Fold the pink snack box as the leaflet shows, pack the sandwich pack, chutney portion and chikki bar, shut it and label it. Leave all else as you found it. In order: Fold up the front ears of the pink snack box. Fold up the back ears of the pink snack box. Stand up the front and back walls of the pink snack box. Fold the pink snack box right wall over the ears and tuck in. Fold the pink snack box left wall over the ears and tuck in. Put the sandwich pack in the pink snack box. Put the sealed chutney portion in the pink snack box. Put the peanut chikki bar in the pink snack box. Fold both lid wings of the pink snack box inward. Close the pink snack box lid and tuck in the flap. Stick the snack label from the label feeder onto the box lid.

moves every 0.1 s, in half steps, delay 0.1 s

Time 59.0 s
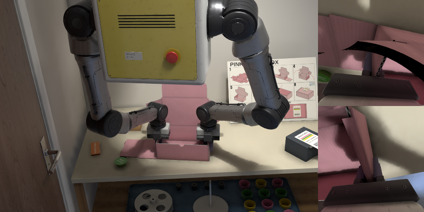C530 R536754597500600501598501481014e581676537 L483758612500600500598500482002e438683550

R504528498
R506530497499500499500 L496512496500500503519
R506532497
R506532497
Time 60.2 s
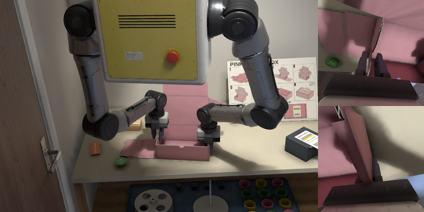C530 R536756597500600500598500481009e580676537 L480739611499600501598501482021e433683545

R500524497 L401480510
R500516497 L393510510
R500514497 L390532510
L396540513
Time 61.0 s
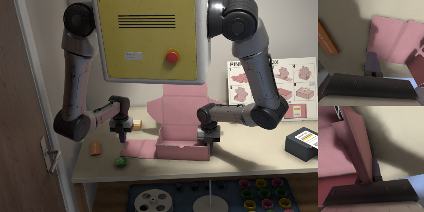C530 R536756597500600500598500481009e580676537 L440750615499600500598501482000e409679543

L473518502
L492506500
hold
hold
hold
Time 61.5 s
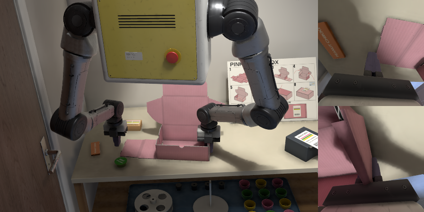C530 R536756597500600500598500481009e580676537 L436752615499600500598501482000e408679544

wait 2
R500518497500500500504
R500522500
hold
R501522499500500500495
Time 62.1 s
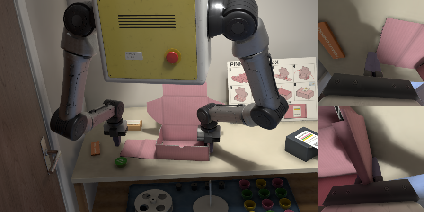C530 R536756597500600500598500481013e580676537 L436752615499600500598501482000e408678544

hold
hold
L497500500
hold
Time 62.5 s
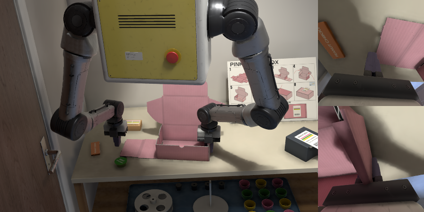C530 R536756597500600500598500481009e580676537 L436752615499600500598501482000e408679544

hold
R501524499
R501530499
R501534499
R501536499
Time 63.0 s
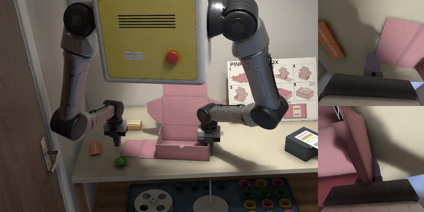C530 R536756597500600500598500481009e580676537 L436753615499600500598501482000e408678544

hold
hold
hold
hold
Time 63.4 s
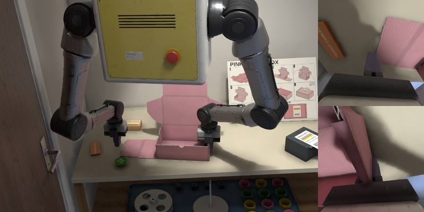C530 R536756597500600500598500481009e580676537 L436753615499600500598501482000e408679544

hold
hold
L513482501500512500540
L531464499500526500540
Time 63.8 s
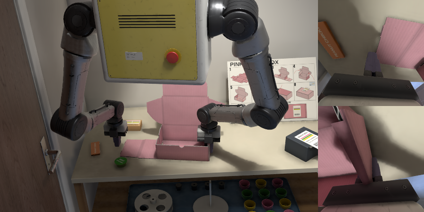C530 R536756597500600500598500481009e580676537 L437752615499600500598501481000e408678544

L547450497500530500540
L556442495499530501540
L569444496500530500540
L576454494500530500540
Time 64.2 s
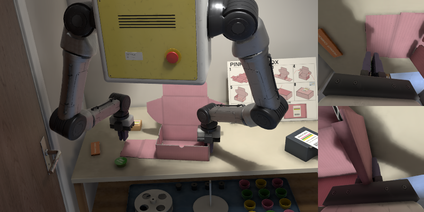C530 R536756597500600500598500481009e580676537 L448741614499600501591501460015e408679546

L582470494500530500540
L586482495500528500540
L588490494500528500536
L588494494500530500500
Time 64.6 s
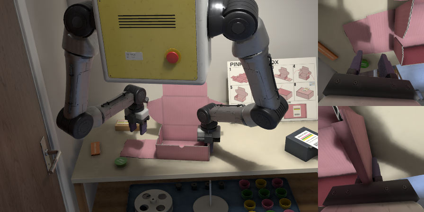C530 R536756597500600500598500481009e580676537 L466736613499600501581501441051e416681551

L579512494500530500500
R500534497500500500504 L565534497500526500500
R500524497 L538560497500516500500
R499516499 L513576498
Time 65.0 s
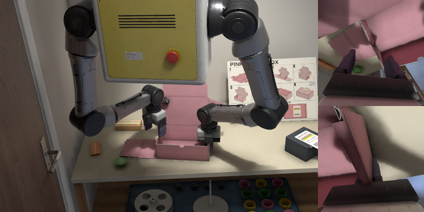C530 R536756597500600500598500481011e580676537 L482740612499600501567502426074e425682556

R501514499 L499572499
R501514499 L497554500
L497538500500500500500
L499530499
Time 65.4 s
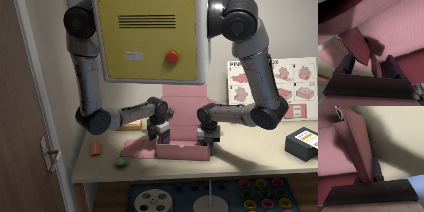C530 R536756597499600500598501481013e580676537 L483754611499600501566502425074e428682557

L500526500
R501516499 L499522501
R501524499 L497518497
R501532499499500499495
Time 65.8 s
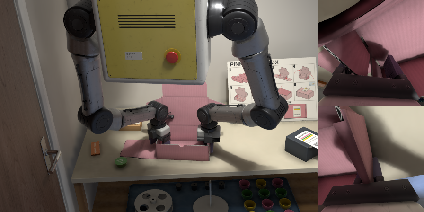C530 R536756597499600500598501481013e580676537 L483757612499600502566502425074e429682558

R503534497 L494518495
hold
hold
R501534496499500499500
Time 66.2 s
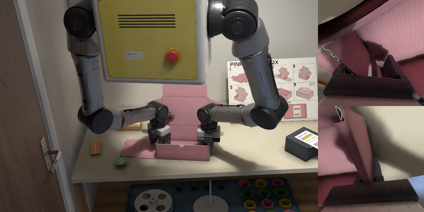C530 R536756597500600501598500481010e580676537 L484757612500600502566502425074e429682558

R500534497
hold
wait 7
R500524497499500501504 L494504495497512500514
R500518497 L494492497497524500500
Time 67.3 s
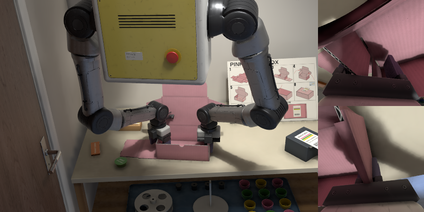C530 R536756597500600501598500481009e580676537 L484757612500600502564501423074e428682558

R500516497 L496488504499530501500
L499490510499530501500
L497504506500518500500
L497514500500506500500
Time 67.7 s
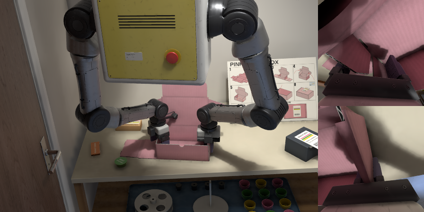C530 R536756597500600501598501481013e580676537 L483756613499600501548501412088e426682561

L500520497
R503518497 L500520500
R503526497 L497520500
R503534497499500499495
